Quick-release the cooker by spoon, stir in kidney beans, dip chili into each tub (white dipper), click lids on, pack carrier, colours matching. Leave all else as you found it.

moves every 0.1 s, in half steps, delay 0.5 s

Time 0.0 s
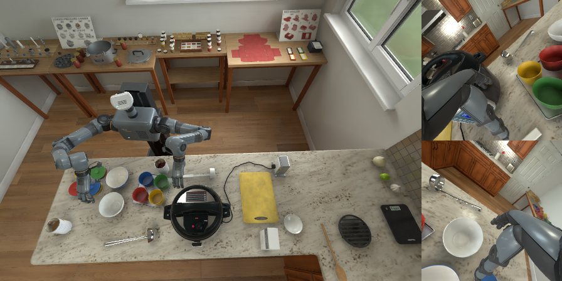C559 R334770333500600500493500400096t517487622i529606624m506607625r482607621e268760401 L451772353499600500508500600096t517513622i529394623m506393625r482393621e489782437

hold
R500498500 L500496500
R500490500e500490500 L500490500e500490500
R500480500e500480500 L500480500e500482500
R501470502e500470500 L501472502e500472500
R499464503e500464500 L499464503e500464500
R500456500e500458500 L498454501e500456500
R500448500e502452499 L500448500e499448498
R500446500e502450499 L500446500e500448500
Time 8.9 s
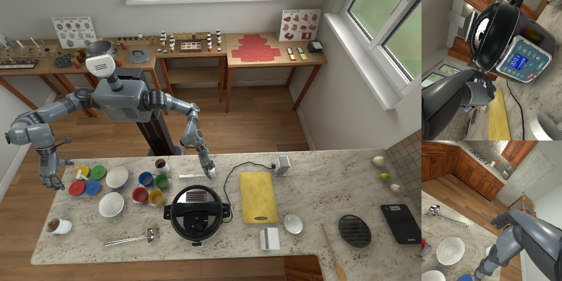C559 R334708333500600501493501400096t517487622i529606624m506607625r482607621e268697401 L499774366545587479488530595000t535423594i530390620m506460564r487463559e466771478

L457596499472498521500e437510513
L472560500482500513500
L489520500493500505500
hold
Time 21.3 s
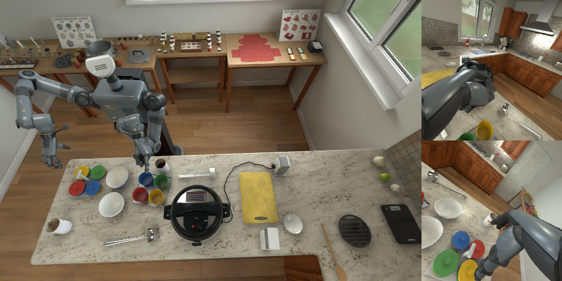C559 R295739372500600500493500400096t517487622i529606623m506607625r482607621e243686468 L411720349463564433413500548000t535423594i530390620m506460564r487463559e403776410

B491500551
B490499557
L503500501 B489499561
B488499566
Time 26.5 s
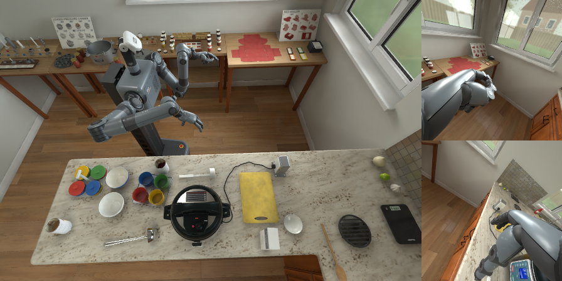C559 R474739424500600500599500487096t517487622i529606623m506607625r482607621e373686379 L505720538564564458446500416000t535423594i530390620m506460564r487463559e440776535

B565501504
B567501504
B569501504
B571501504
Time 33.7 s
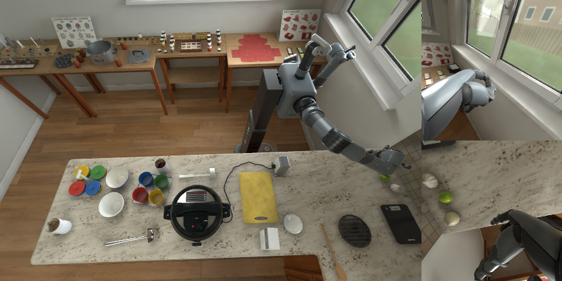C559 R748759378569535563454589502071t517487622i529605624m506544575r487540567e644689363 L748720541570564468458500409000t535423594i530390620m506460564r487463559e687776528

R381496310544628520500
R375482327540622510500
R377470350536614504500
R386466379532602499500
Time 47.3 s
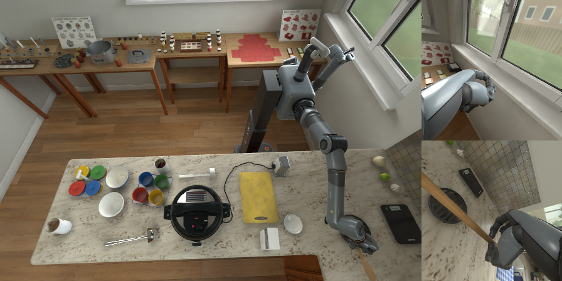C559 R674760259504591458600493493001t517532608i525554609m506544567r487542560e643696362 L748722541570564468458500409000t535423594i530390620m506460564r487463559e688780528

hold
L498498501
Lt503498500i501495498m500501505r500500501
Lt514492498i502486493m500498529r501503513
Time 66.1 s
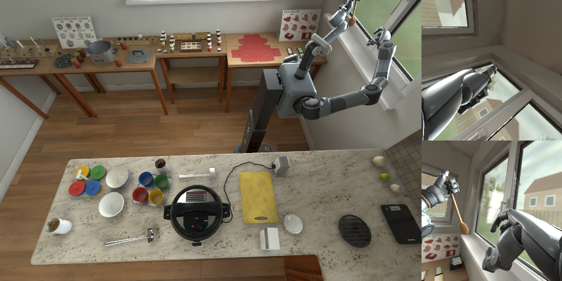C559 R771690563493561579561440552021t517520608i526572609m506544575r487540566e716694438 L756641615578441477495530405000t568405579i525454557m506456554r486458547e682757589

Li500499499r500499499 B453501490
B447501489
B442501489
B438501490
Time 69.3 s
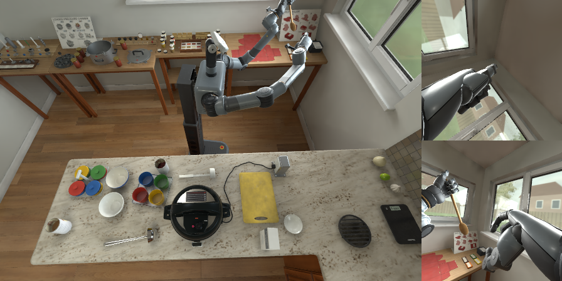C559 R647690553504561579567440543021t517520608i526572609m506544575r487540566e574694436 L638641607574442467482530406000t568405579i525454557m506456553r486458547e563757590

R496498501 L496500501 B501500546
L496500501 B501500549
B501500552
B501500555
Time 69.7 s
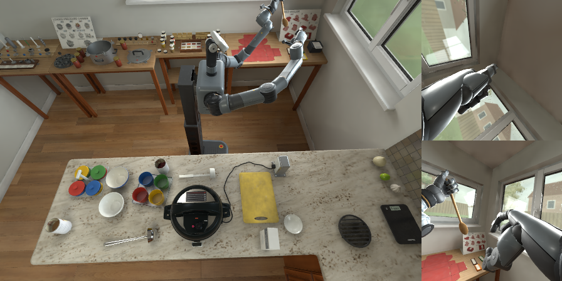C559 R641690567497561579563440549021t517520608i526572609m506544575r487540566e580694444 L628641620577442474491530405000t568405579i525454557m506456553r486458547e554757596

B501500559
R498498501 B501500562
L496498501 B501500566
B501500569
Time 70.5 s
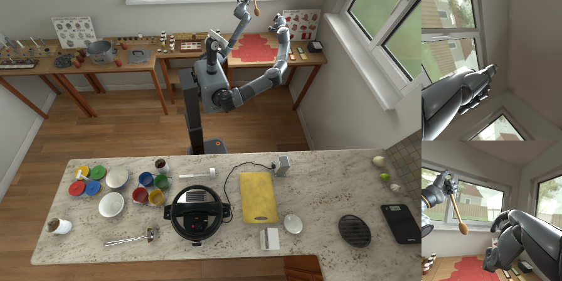C559 R612690611472561574545440566021t517520608i526572609m506544575r487540566e592694474 L583641657581442499521530407000t568405579i525454557m506456553r486458547e521757611

R497498499 L497498499500498500500 B501500580
B502500582
B502500585
B502500586
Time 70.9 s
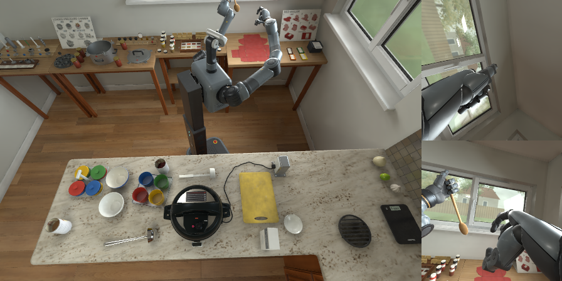C559 R585690635457561567530440574021t517520608i526572609m506544575r487540566e595694496 L546642673580442517540530413000t568405579i525454557m506456553r486458547e497757615

B502500587
L499498496 B502500587
B501501589
B502501589
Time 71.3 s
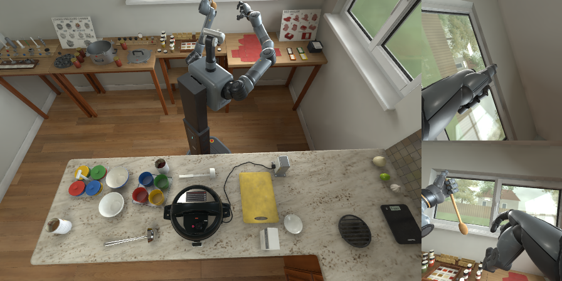C559 R550690653442561554511440579021t517520608i526572609m506544575r487540566e592694520 L503641682573442536560530426000t568405579i525454557m506456553r486458547e470757613

R499498496 B502501590
B502501589
B502501590
B502501589
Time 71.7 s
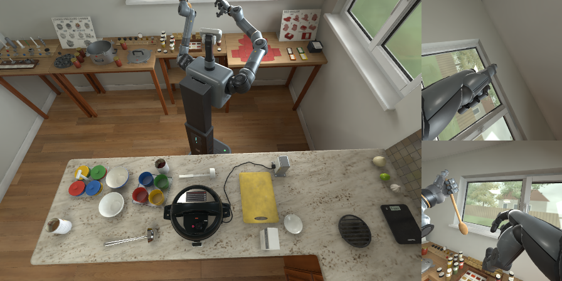C559 R508690663430561538490440579021t517520608i526572609m506544575r487540566e583694545 L456642679561442553577530444000t568405579i525454557m506456553r486458547e441757604

B501501589
B501501588
B502501587
B502501587
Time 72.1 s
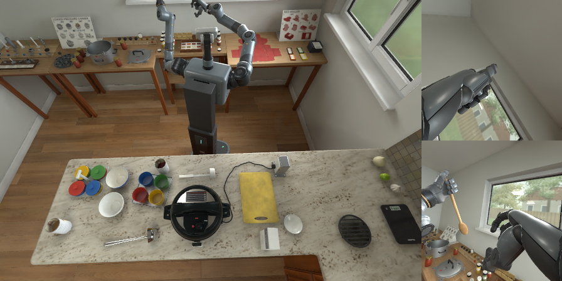C559 R464690662423561518470440574021t517520608i526572609m506544575r487540566e568693568 L409642663545442568589530466000t568405579i525454557m506456553r486458547e415757588

B501501585
B501501583
B501501581
B502501580
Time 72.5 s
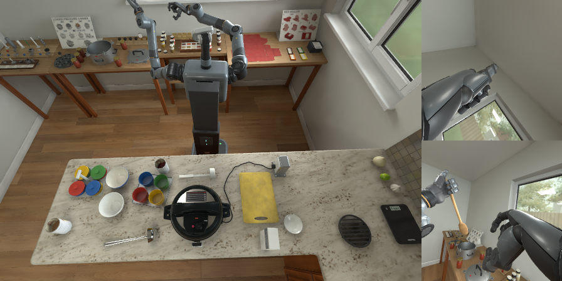C559 R422690649421561497452440564021t517520608i526572609m506544575r487540566e547693586 L369642636526442577595530491000t568405579i525454557m506456553r486458547e394757565

B501501578
B501501575
Li500499500m500499500r500499502 B501501572
B501501570
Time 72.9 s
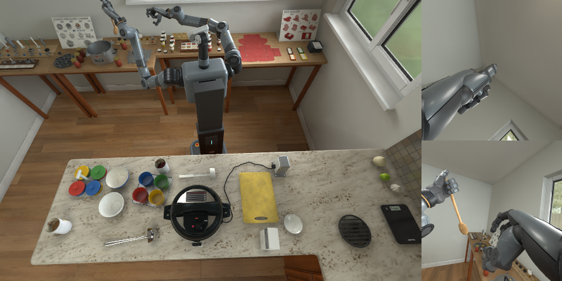C559 R386690628424561478437440549021t517520608i526572609m506544575r487540566e523693598 L338642602506442581594530515000t568405579i525454557m506456553r486458547e380757538

R503498501 Li500499499m500498499r500499499 B501501567
B501501564
L503500501 B501501561
R503500501 B500501558
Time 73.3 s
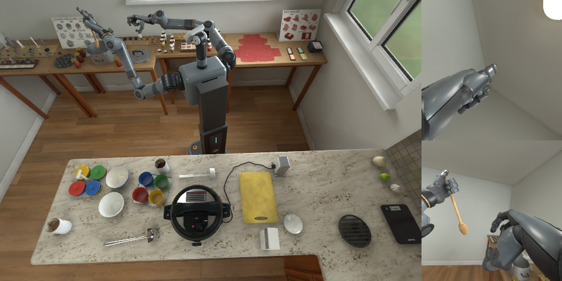C559 R359690600431561461428440534021t517520608i526572609m506544575r487540566e499693602 L318642564487442580589530536000t568405579i525454557m506456553r486458547e374757512

B500501555
B501501552
L503498501 B501501549
B500501544
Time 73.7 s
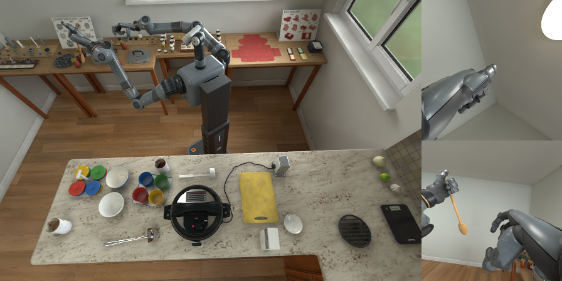C559 R342690573440561448422440519021t517520608i526572609m506544575r487540566e477693602 L309642529471442576580530553000t567405579i525454557m506456553r486459548e374757488

B500501540
B500501536
R503498503 B500501533
L503498501 B500501528
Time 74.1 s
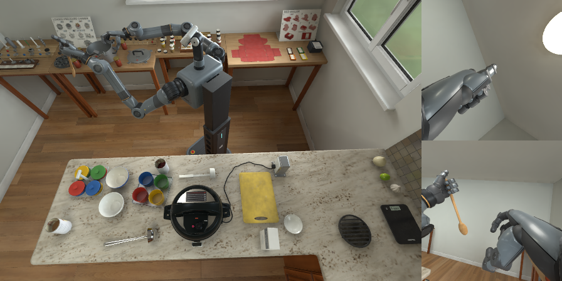C559 R332690547450561439420440506021t517520608i526572609m506544575r487540566e460693599 L306642499459442570570530565000t567405579i525454557m506456553r486459547e377757469

L501498504 B500501525
B500501520
L501500502500502500500 B500501516
R501500504 L501498504 B500501512
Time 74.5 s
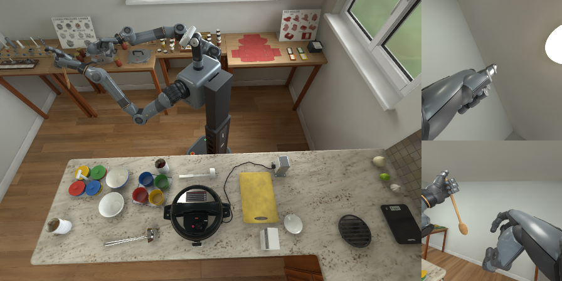C559 R327690529457561433420440496021t517520608i526572609m506544575r487540566e448693594 L308642477451442565562530573000t567405579i525454557m506456553r486459547e382757455

L501498504 B500501508
hold
hold
hold
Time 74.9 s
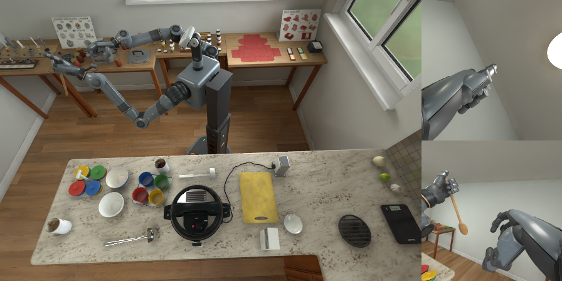C559 R325690517462561431421440491021t517520608i526572609m506544575r487540566e441693591 L309642465447442562557530577000t567405579i525454557m506456553r486459547e385757447

B499500502
B493500510
B483500525
R506496493 L508496493 B473499543
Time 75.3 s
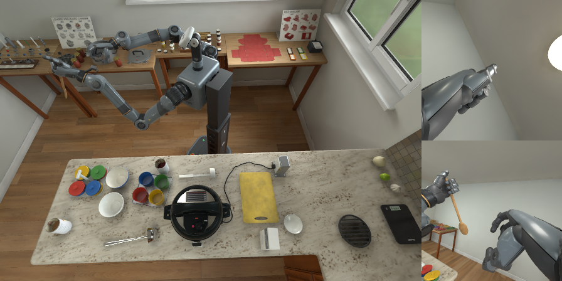C559 R325690514463561430421440489021t517520608i526572609m506544575r487540566e439694590 L310641461446442561556530578000t567405579i525454557m506456553r486459547e386757444

B464497563
R514494480 L516494479i500499500m500499501r500499502 B457496576
B451495581
Li500499499m500498500r500499498 B448494584
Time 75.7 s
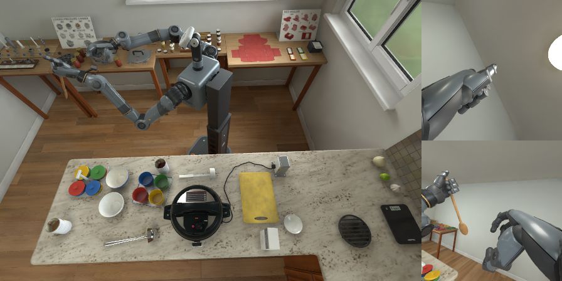C559 R326691513464561429421440489021t517520608i526572609m506544575r487540566e439694589 L311642461446442561555530578000t567405579i525454557m506456553r486459547e387757444

R502498506 Lm500498499 B446494584
L506496511 B447494580
B449494574
B453494567
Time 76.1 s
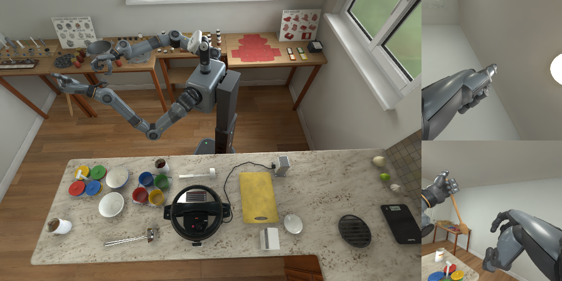C559 R341690478475561425424440477021t517520608i526572609m506544575r487540566e441694574 L334641424437442551543530586000t567405579i525454557m506456554r486458549e408757424

L497500503 B459495556
B467496542
R491502510 L488500509i500499500m500499500r500499502 B476497528
R488502513 L485500512 B486497513
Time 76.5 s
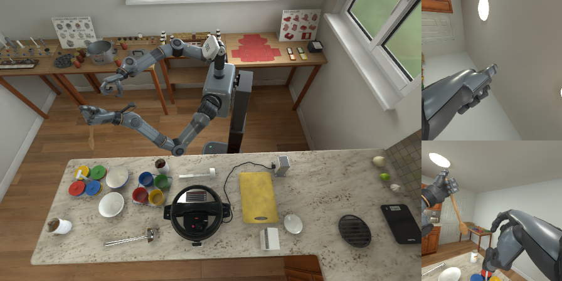C559 R371690433493561421431440459021t517520608i526572609m506544575r487540566e445694550 L378641379427442535521530593000t567405579i525454557m506456553r486459547e449757396

R486502514 L483500513
hold
hold
Lm500499500r500499501
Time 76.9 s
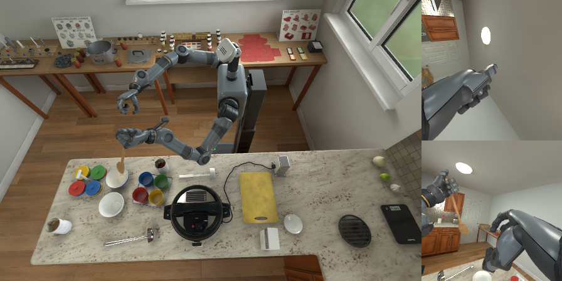C559 R400690405507561421439440448021t517520608i526572609m506544575r487540566e453693532 L416641353422442522505530595000t567405579i525454557m506456553r486459547e485757381

Li500499498m500498499r500499497
hold
hold
hold
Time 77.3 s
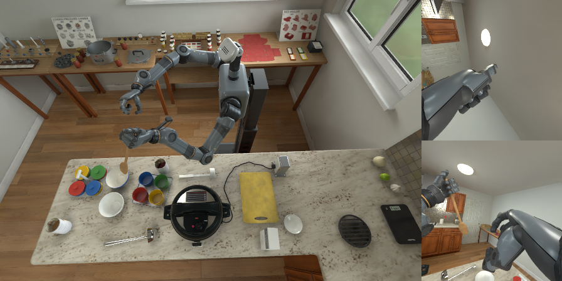C559 R400690407507561421439440448021t517520608i526572609m506544575r487540566e456693531 L416641354422442522505530595000t567405579i525454558m506456554r486458549e490757380

hold
hold
L531510465508496503500 B500500500
L559520431515494505500
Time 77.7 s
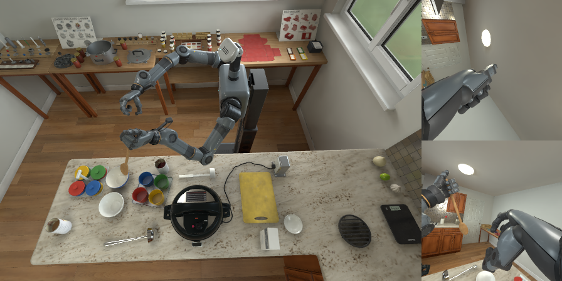C559 R402690405508561421440440448021t517520608i526572609m506544575r487540566e455694531 L418641352422442522504530595000t567405579i525454557m506456553r486459547e490757380

L571524417519492506500
L571524417519492506500i500499500m500499501r500499502e534516489
L568524419517492506500m500499500e536514488
L566524421517492506500
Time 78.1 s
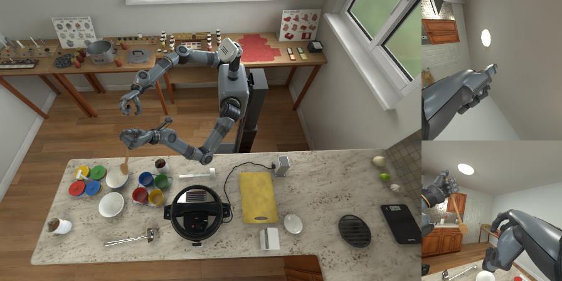C559 R401690405508561421440440448021t517520608i526572609m506544575r487540566e455694530 L418642352422442521504529596000t567405579i525454557m506456553r486459547e491757380

L567524423519494506500m500499500r500499501
R507498497503498501500 L569524423522496507500i500499500
R538492481510492509500 L573524423523496509500e529506491
R571484462519486516500 L574526425524498508500
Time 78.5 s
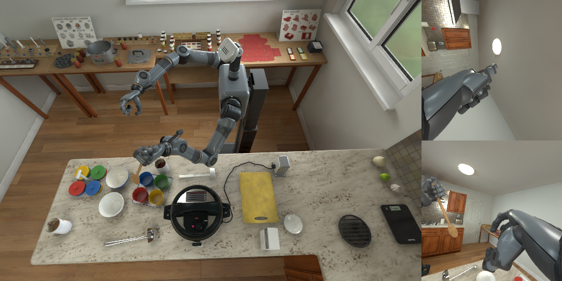C559 R402690405508561421440440448021t517520608i526572609m506544575r487540566e455694530 L433647334423436508497516599000t567405579i525454557m506456554r486458548e497761379

R591480453525482521500 L577526426525500510500r500499501
R593478452526482522500 L579526427526502512500i500499498m500498499r500499496
R589480453525482521500 L581526431528504513500e534500487
R586482455525482521500 L578526434528506513500i500499500m500499500r500499501
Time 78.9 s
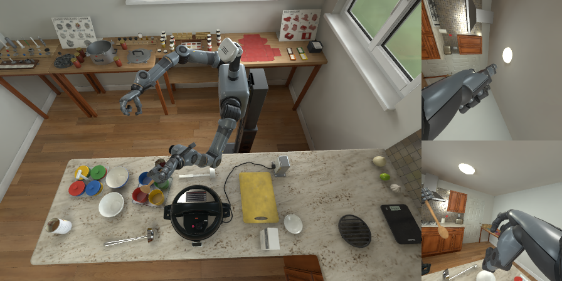C559 R402690405508562422441440446021t517520608i526572609m506544575r487540566e455693530 L447652317426432496493501600000t567405579i525454558m506456554r486458550e503764377

R587482454525482521500 L578528434526508513500i500499500r500499501
R589480453525482521500 L580530433526508512500
R570486465519488516500 L580532433526508512500i500499498m500498499r500499497
R534492483509494507500 L573532438523506510500i500499500m500499500r500499501e537492486
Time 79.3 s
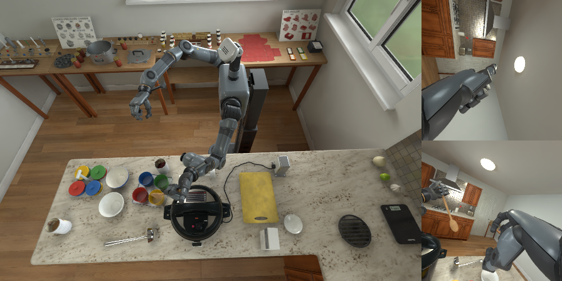C559 R421686395507576435458443429021t517520608i526572609m506544575r487540566e461681524 L464658300431429484495482598000t567405579i525454557m506456554r486458549e510764375

R506498500503498501500 L542520465e527494492
L510504492r500499501
Lm500499501r500499501
Li500499498m500499499r500500498
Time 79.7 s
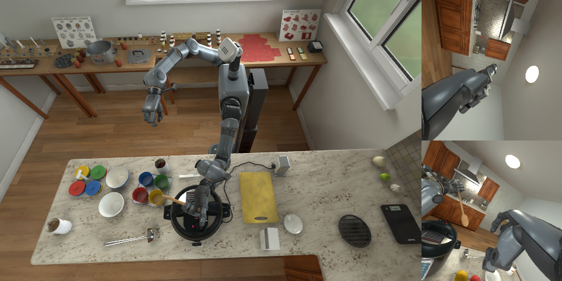C559 R439683385502587450476452415021t517520608i526572609m506544575r487540566e471671512 L481664285437427473503463593000t567405579i525454558m506456554r486458549e518764372

R502498499 L500500500503500501500r500499496
L504500499
L517508483503504503500m500498499
L542522454507510508500
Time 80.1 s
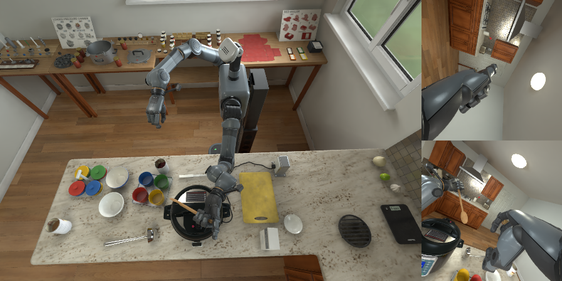C559 R442682384501588453478454414021t517520608i526572609m506544575r487540566e474669509 L489668278439427469507456590000t567405579i525454558m506456554r486458550e523763371

L563532434511512511500
L569538427513512512500i500499500m500499500r500499501
L569540427514512508500e551474483
L567544428514510503500m500499501e552468480
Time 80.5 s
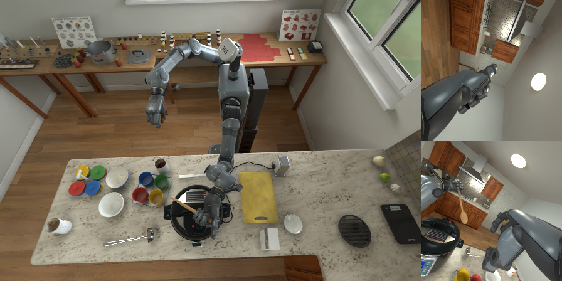C559 R442682384501588453478454414021t517520608i526572609m506544575r487540566e474669509 L489668278439427469507455589000t567405579i525454557m506456554r486458548e523763371

L566544430513506499500r500499501
L564548433512504498500m500499500
L563548435512502498500
L563552435509498501500
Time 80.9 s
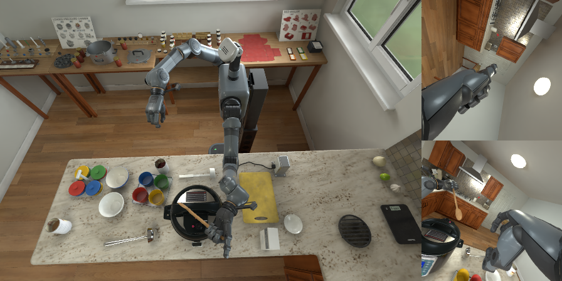C559 R441682385501588453478454414021t517520608i526572609m506544575r487540566e474669509 L502675264442425468519449584000t567405579i525454557m506456554r486458548e530760368

R500500500 L564552437505496502500i500498498m500498498r500498496
L565554439503492501500
L549552456503492501500
L523548481
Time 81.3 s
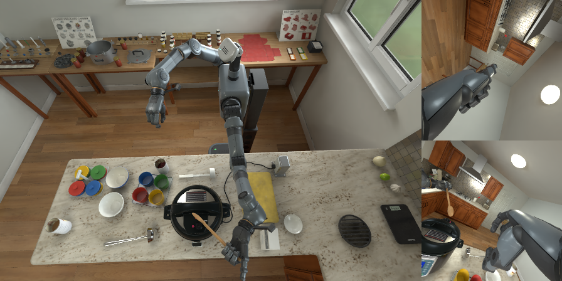C559 R441682385501588453478454414021t517520608i526572609m506544575r487540566e474669509 L516685248440428464522442579000t567405579i525454558m506456554r486458550e539752364

L506532498
L499514503i500499499m500499500r500499501
hold
L500500500i500498499m500498500r500499499
